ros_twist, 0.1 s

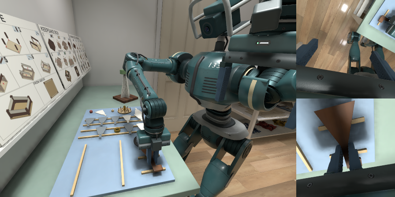R 398 80 823, 1 1 -100, -97 24 0, 13. L 331 301 1117, 0 -1 -100, 0 -100 1, 110. Base. Camera 612 413 1209, -46 -82 -34, -88 48 4

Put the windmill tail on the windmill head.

right_twist: {linear: {x: 0.013, y: -0.111, z: 0.213}, angular: {x: 0.49, y: -0.21, z: 0.77}}
right_gripper: {position: 0.000}
left_twist: {linear: {x: 0.000, y: 0.000, z: 0.000}, angular: {x: 0.00, y: 0.00, z: 0.00}}
left_gripper: {position: 0.110}
cmd_vel: {linear: {x: 0.000, y: 0.000}, angular: {z: 0.00}}
